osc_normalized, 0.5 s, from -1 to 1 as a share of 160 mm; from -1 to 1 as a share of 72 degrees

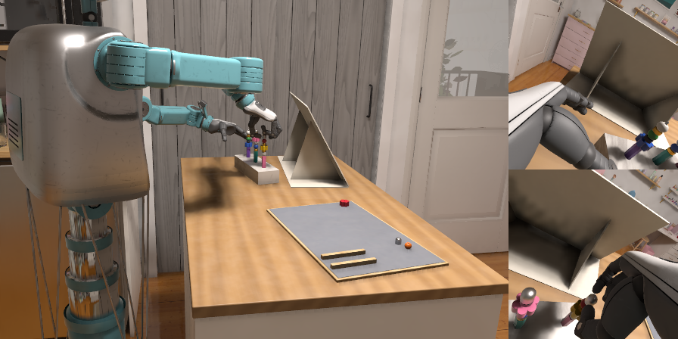R 578 -49 142, 13 12 -98, 69 -73 0, 12, tips 17 28 107, 18 66 108, 6 43 71. L 635 193 95, -8 -92 -37, -99 4 12, 96, tips 15 12 123, 21 -106 124, 4 -106 125. Base. Camera -360 -1256 463, 57 77 -27, 81 -59 2

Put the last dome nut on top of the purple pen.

[0.001, 0.001, 0.326, -0.001, 0.005, 0.000, 0.74, 0.000, 0.000, 0.000, 0.000, 0.000, 0.000, 0.000, -0.002, 0.006, 0.000, 0.000, 0.000, 0.000, 0.000, 0.000, -1.00, 0.000, 0.000, 0.000, 0.000, 0.000, 0.000, 0.000, 0.000, 0.000, 0.000, 0.000, 0.000]
